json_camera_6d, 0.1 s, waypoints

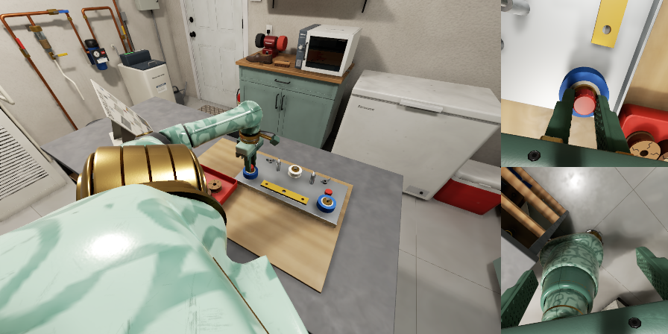R 368 367 208, 0 74 68, 44 61 -66, 110. L 0 -4 746, 1 74 67, -51 58 -63, 23. Base. Head 64 42. Camera 575, 0 -74 -68
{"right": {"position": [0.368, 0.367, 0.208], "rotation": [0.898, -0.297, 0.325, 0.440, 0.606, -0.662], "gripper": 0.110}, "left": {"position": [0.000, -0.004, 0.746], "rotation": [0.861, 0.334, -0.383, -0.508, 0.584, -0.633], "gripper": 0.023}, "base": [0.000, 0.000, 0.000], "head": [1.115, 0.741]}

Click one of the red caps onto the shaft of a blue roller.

{"right": {"position": [0.369, 0.367, 0.209], "rotation": [0.898, -0.297, 0.325, 0.440, 0.607, -0.662], "gripper": 0.110}, "left": {"position": [0.000, -0.005, 0.744], "rotation": [0.861, 0.343, -0.376, -0.509, 0.581, -0.635], "gripper": 0.000}, "base": [0.000, 0.000, -0.001], "head": [1.107, 0.740]}
